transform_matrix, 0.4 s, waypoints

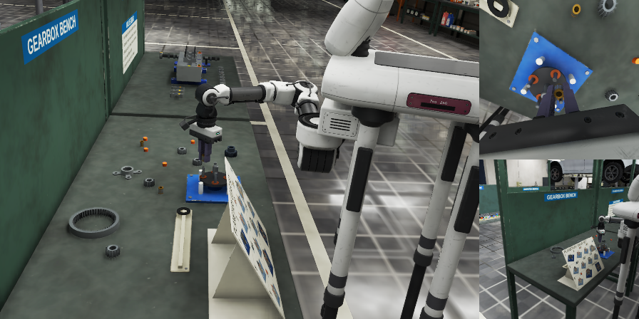R 627 -118 121, 0 0 -100, 90 -43 0, 16. Base. Camera 149 1295 786, 22 -89 -41, -96 -27 7
matrix: 0.426 0.904 0.002 0.627 0.904 -0.426 -0.004 -0.118 -0.003 0.003 -1.000 0.121; gripper: 0.016
base: 0.000 0.000 0.000

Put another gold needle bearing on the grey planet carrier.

matrix: 0.427 0.904 -0.001 0.625 0.904 -0.427 0.000 -0.106 -0.001 -0.001 -1.000 0.109; gripper: 0.012
